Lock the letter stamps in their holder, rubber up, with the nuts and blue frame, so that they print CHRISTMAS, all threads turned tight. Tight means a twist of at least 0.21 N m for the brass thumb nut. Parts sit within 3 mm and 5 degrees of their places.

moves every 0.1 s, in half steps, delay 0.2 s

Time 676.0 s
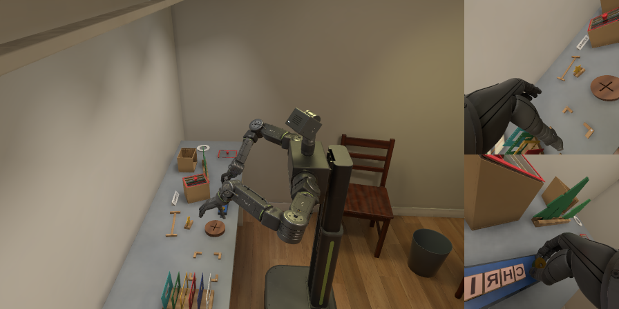C530 R486797660500600500439500579018t517526604i520554605m505557605r492536547l482535543e538716696 L476739523500600500596500472081t513510603i518411604m503410605r489410602l476412586e553702464

R506500500500506500500t499514495i498491497m499490496e488490489 Le496500502
R506500500500516500500t498513495e478478479
R506498503500526500500e468472467
R506498503501532499500t499514495e468470467
R506498503501528499500t500516495m500489496e471474467
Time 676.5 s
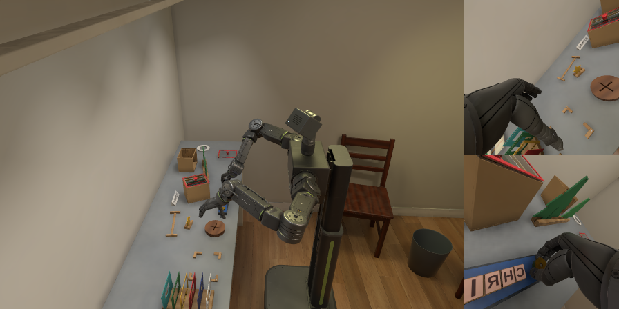C530 R485797659500600500441500581018t516526604i520554605m505557605r492536547l482535543e536715695 L476739523500600500596500472081t513510603i518411604m503410605r489410602l476412586e553702464

Rt501517494m500488496
R509498503500510500500
hold
hold
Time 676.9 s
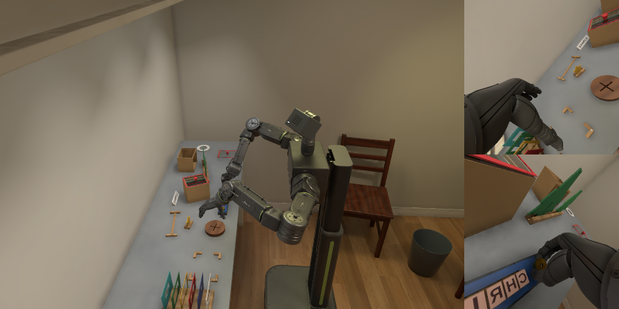C530 R485797659500600500454500589018t513525604i520553605m505558605r492536547l482535543e532710690 L476740523500600500596500472081t513510603i518411604m503410605r489410602l476412586e553703464

hold
Rt501513496i499494498m499491497
R509500503t500504499i500498499m500497499
Rt500499500i500501500m500501500e496496496
Rt500499500i499501500m500501500
Rt500498500i499501500m500501500
